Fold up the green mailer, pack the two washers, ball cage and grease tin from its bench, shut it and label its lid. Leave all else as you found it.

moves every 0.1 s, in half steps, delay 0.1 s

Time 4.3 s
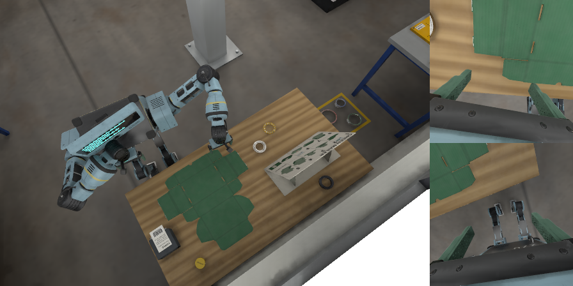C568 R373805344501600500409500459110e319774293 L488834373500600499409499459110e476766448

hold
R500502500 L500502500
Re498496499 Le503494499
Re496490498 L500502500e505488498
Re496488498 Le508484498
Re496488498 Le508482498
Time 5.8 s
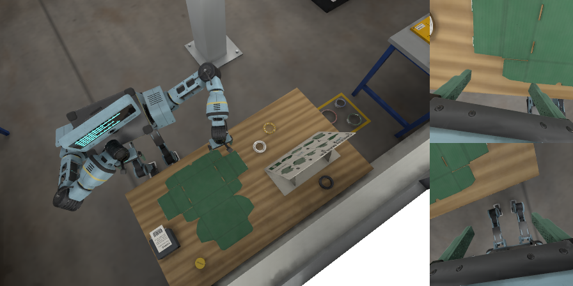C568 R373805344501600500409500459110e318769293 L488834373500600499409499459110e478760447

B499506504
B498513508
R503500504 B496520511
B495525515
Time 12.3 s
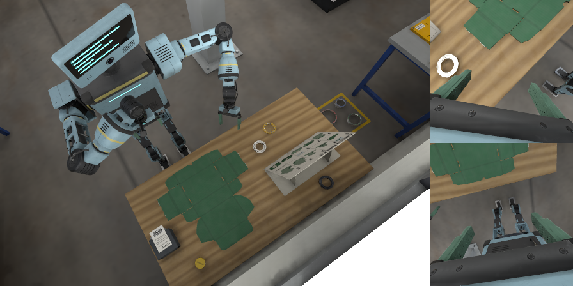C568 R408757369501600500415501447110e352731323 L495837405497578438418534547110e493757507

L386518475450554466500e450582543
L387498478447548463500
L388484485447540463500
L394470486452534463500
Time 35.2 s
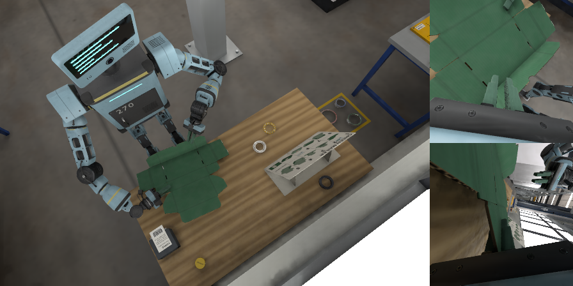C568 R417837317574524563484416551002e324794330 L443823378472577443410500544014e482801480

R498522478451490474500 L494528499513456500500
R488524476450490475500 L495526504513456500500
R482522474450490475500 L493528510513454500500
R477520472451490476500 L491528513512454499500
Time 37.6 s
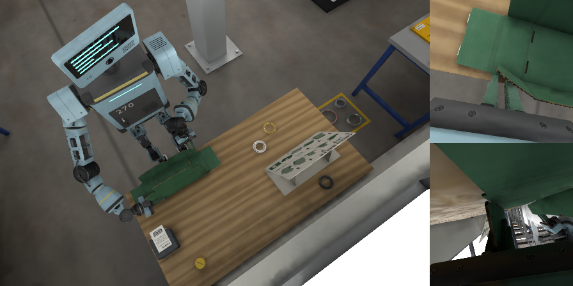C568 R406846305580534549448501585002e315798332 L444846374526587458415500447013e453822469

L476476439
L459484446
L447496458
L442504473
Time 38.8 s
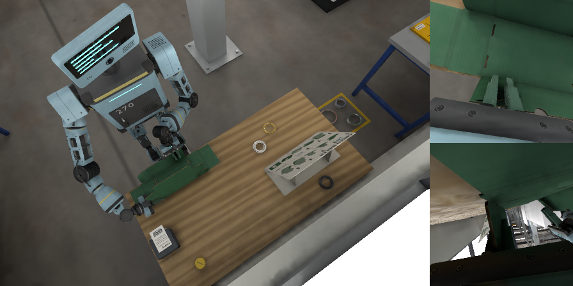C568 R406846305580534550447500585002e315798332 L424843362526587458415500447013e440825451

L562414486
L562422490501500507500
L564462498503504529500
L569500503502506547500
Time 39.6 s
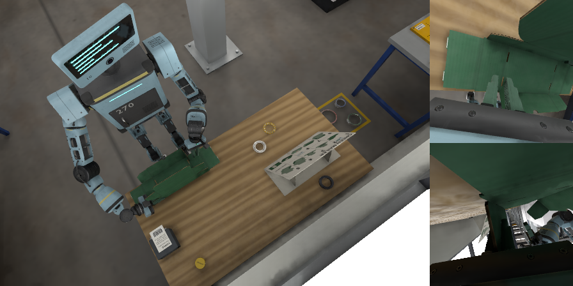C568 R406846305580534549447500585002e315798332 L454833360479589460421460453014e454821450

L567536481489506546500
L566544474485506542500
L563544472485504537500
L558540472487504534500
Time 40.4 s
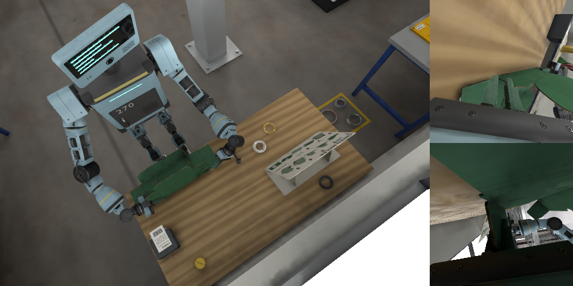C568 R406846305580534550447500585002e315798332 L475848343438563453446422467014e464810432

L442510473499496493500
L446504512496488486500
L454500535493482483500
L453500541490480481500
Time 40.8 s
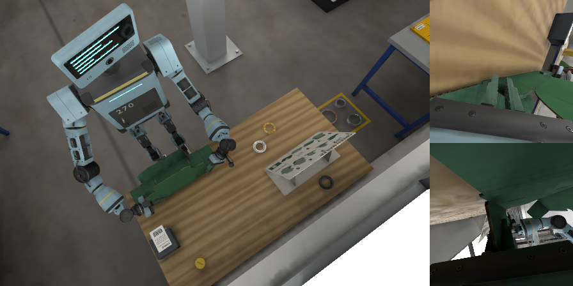C568 R406846305580534549447500585002e315798332 L465849342446566448443425465013e457815435

L445498532492480477500
L431500515502486471500e434530546
L427500497508492468500
L432500479509494471500
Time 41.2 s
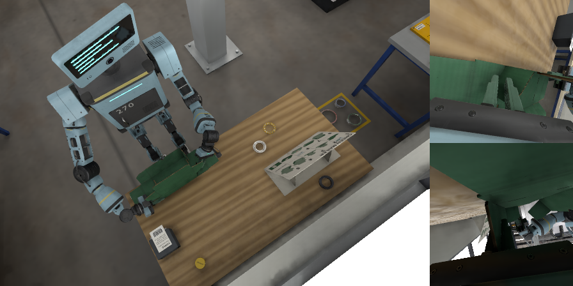C568 R406846305580535550447501585002e315798332 L452848348466573440435436459013e444825451

L444502465507496474500
L459500453506498480500
L472502446504498488500
L488502446502498492500
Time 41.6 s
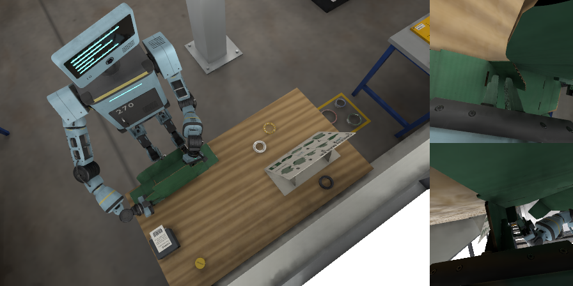C568 R406846305580534550447500585002e315798332 L441848339482580443426450454013e437825446

L499502454
L505500469
L505492496
L499466536498500504500
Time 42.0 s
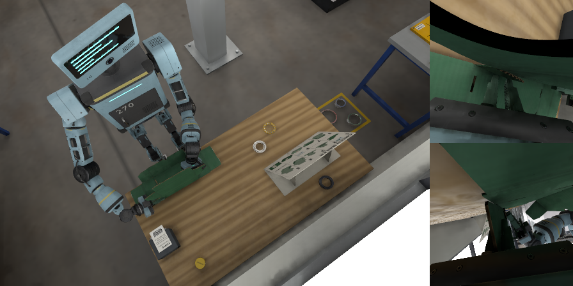C568 R406846305581534549448501585002e315798332 L441848332484581443425453454013e436823437

L501440566503502495500
L509422573519502469500
L513426557527500458500
L509458530517498473500
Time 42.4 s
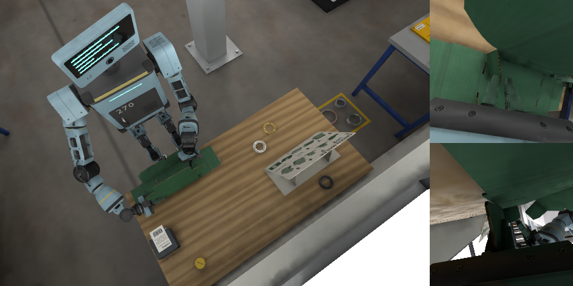C568 R406846305580534549448501585002e315798332 L443833346499587452418471450014e440823440

hold
hold
R500500500497498501500
hold
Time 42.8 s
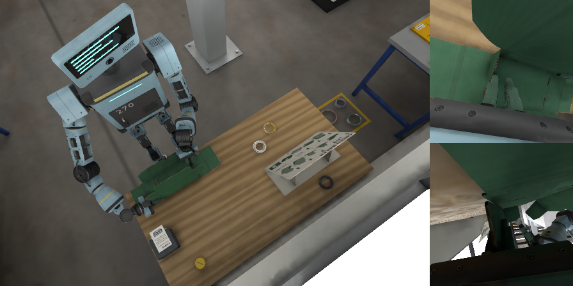C568 R406846305580534549448501585002e315798332 L443832347502589454418475449014e440823440

hold
hold
L498500512496500486540
L497500528494500474540
L495500536491498470539
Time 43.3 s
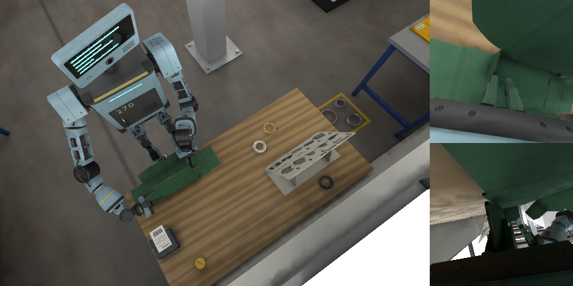C568 R406846305580534550447501585002e315798332 L443832348506588452417478449020e440823441

L495498534489498469500
L495498534492500468500
L495502531493500471500
L497528519495498484500
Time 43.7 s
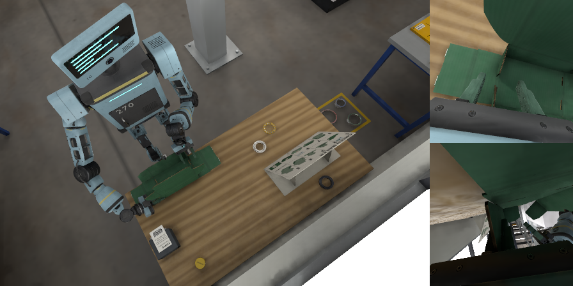C568 R406846305580534549447501585002e315798332 L442832356528579446414496449059e441826454

L500556504498500495500
L501570498
L499570497500500500500
L503554490
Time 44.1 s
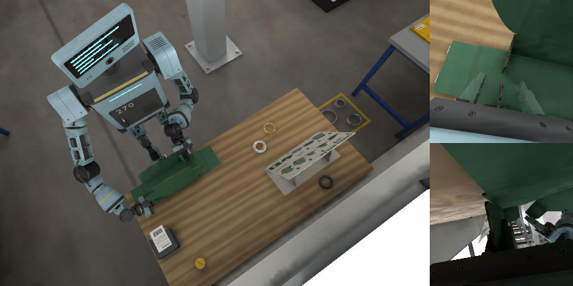C568 R406846305580534549447501585002e315798332 L441844357532577445414500449059e439827460

L509538484
L514524474
L518516467
L518516462
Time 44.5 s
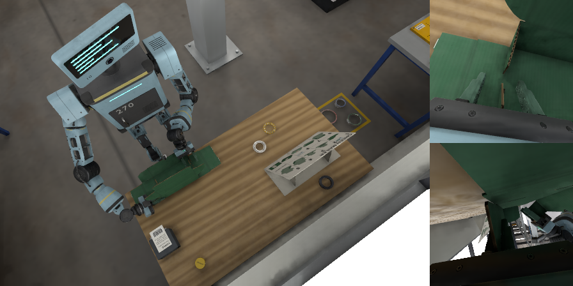C568 R406846305580534549447501585002e315798332 L444850353532577445414500449059e440826456

L516518461
L516518466
L512514473
L506508485
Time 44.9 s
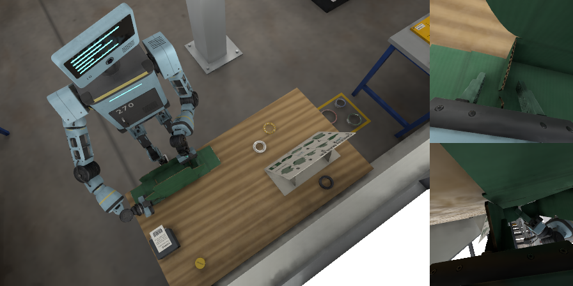C568 R406847305580534549447500585002e315798332 L447852345532578446414500449059e441825451

hold
hold
L500502500498498499460
L500502500498498499460
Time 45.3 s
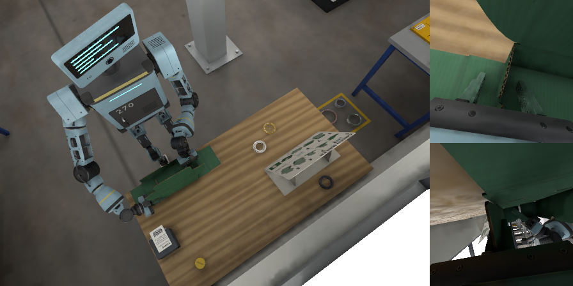C568 R406846305580535549447501585002e315798332 L448853343532577445414499449059e441825449

L500504500498500499460
L498504499498500499460
L500504500501500498469
hold
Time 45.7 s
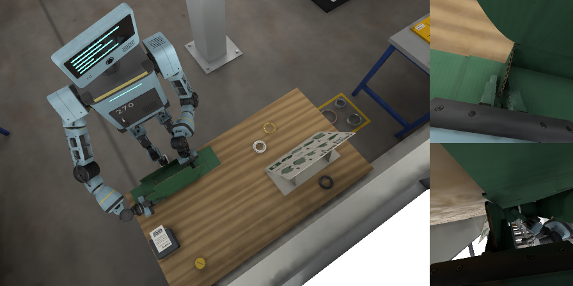C568 R406846305580535549447501585002e315798332 L448853343532577445414499449011e440825449

L500504500
L504506502499498497500
hold
hold
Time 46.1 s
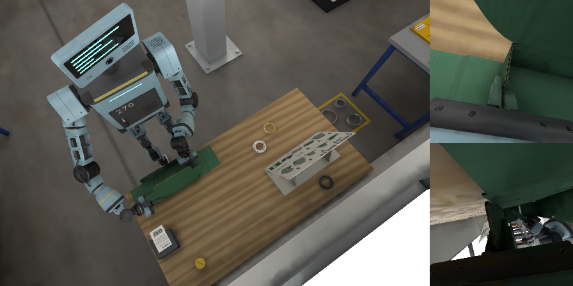C568 R406846305580534549447501585002e315798332 L447852343531577444414498449002e440825449

R500500500500500500515
R500500500500500500512
hold
hold
R494498494
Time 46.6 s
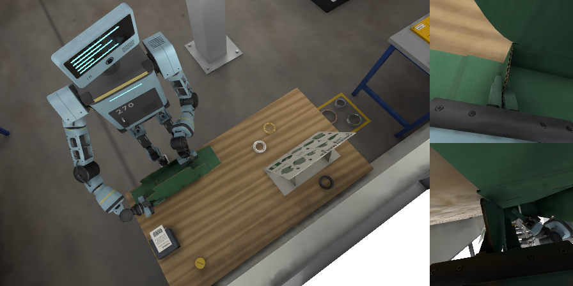C568 R406846305580534549447501585014e315798332 L447852343532577445414499449002e440825449

R463484476
R430468453e459472480
R412462444
R417466447494496499500
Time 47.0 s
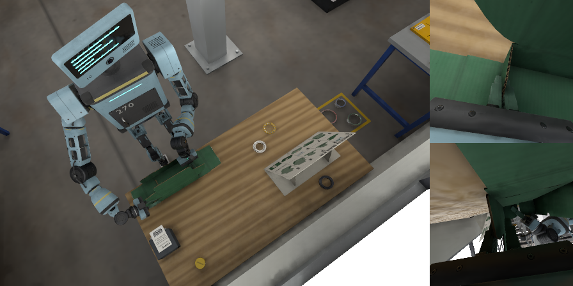C568 R395841299580535549447501585014e308793329 L447852343532577445414499449002e440825449

R446488462471482491500
R476508478444468481500
R490518485433462478500
R491520484429462476500
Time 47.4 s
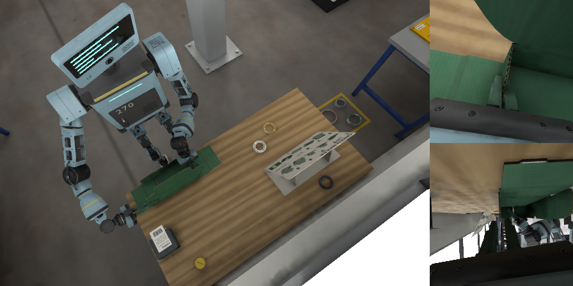C568 R385840292576540550438523575014e308790327 L447852343532577445414499449002e440825449

R492520485428462477500
R497520489430462478500
R502518492431462477500e479498500
R506518492429462476500e477500501
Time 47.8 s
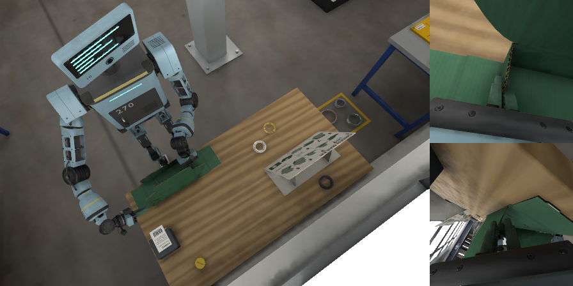C568 R383844289571555545430565531014e307790327 L447852343532577445414499449002e440825449

R507518490428462477500e477504506
R514516494434466478500e480508507
R535514514462480486500
R552510535486494497500
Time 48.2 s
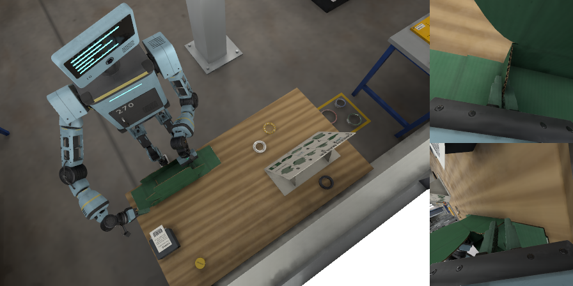C568 R386848287570564533442577473014e302790328 L447852343532577445414499449002e440825449

R534504547491506500500
R500500555485516499500
R483498557480520499500
R488496561478520499500
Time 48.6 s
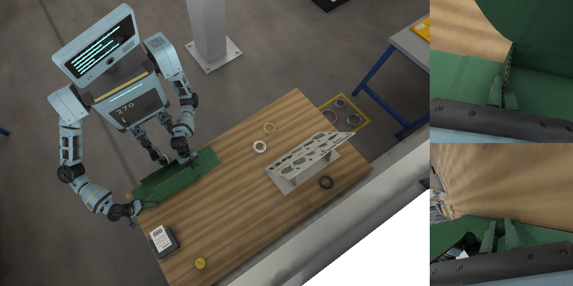C568 R391849298572567520442573465014e290792333 L447852343532577445414499449002e440825449

R504496561478516507500e452472501
R518496560480510512500e486474488
R531496553480506516500
R542498545481504519500
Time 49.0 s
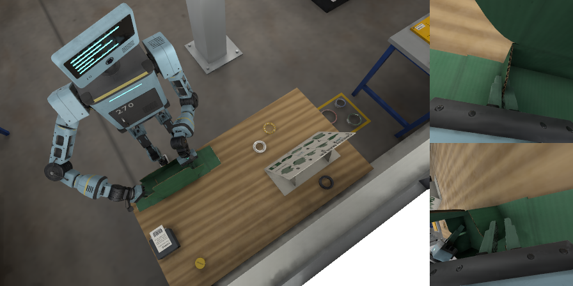C568 R393849311568573501433563460014e285788332 L447852343531577445414499449002e440825449

R555498532482504517500
R562500515484504512500
R562500499489504508500
R553502485493502505500
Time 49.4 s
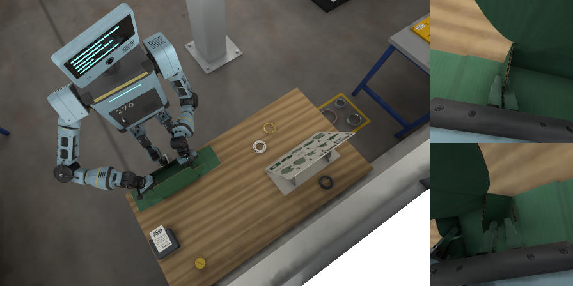C568 R405849317559580489425549455014e298794332 L447852343532577445414499449002e440825449

R544504478
R528502481499500502500
R505494491
R469470511503500499500
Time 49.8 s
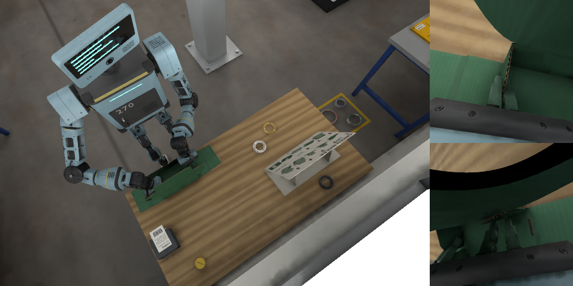C568 R413849313557581487424547455014e305795331 L448852343533577446415499448002e440825449

R443444526500500504500e442468489
R434424526483500527500e471456478 L500504500
R431422522475498546500e505454469
R420454530491496550500e506460476
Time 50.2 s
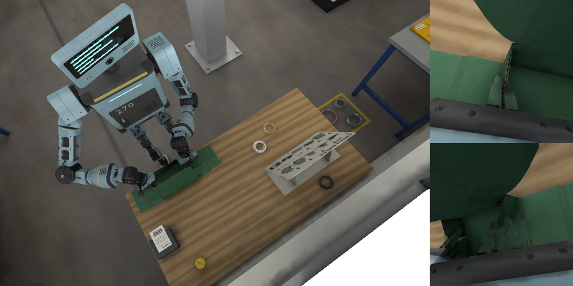C568 R402838318550585483420538453014e297789328 L447852343532577445414499448002e440825449

R407490543510494549500e494470486
R403502550518494543500
R407506555522496539500
R413508560522498535500
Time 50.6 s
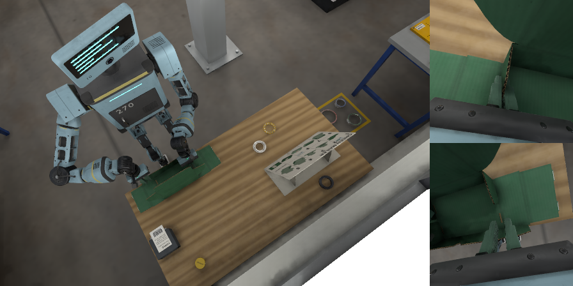C568 R383832326519597486414510449014e296782325 L447852343532577445414499449002e440825449

R428518559519498528500
R459548535511498517500
R490568506505500507500
R512562477
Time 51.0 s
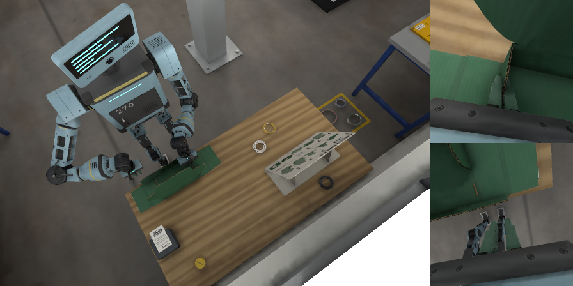C568 R369838337500600499414500449014e292783326 L447852343532577445414499449002e440825449

R523544458
R527522453
R532506453e529494488
R544504460
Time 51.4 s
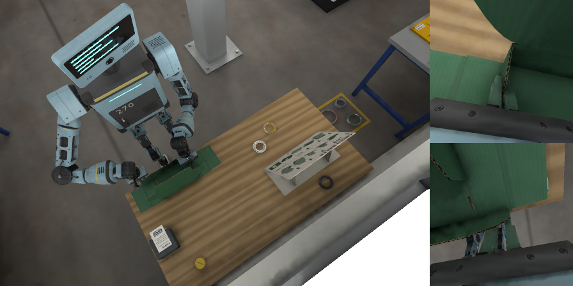C568 R373847330500600500414500449014e296786327 L448852343532577445414499448002e440825449

R558504468
R570504488
R570504506
R562504524
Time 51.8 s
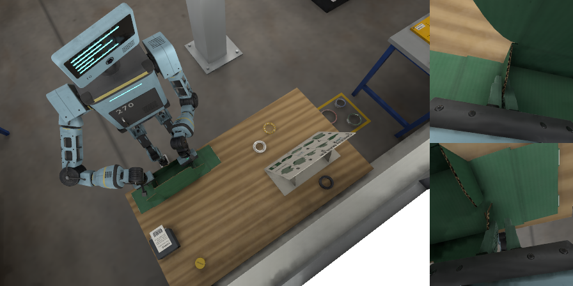C568 R385847324500600500414500449014e308787325 L448852343533577446415499448002e440825449

R551504536
R537502549
R523502555e526500503
R508500549e514496499
